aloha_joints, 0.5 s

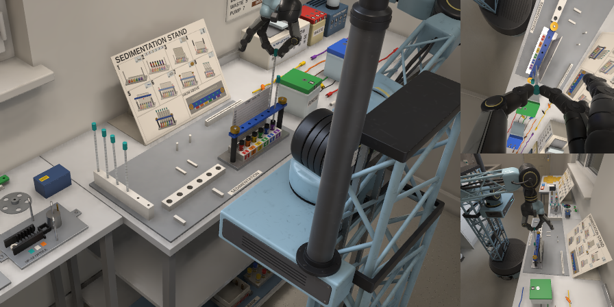R joints 99 71 103 113 -67 93 -3, 485 -370 1129, 1 1 -100, 94 35 2, 7, tips 0 -17 175, 30 95 176, 0 13 177, -30 99 175. Torso joints 545. Camera -419 969 1952, 49 -63 -60, -76 -65 6
[1.721, 1.231, 1.794, 1.965, -1.161, 1.620, -0.058, 0.04, 0.000, -0.017, 0.175, 0.030, 0.095, 0.176, 0.000, 0.013, 0.177, -0.030, 0.099, 0.175, 0.545]

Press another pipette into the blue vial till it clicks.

[1.720, 1.247, 1.785, 1.974, -1.178, 1.615, -0.052, 0.00, 0.000, -0.007, 0.171, 0.030, 0.095, 0.176, 0.000, -0.004, 0.170, -0.030, 0.098, 0.175, 0.543]
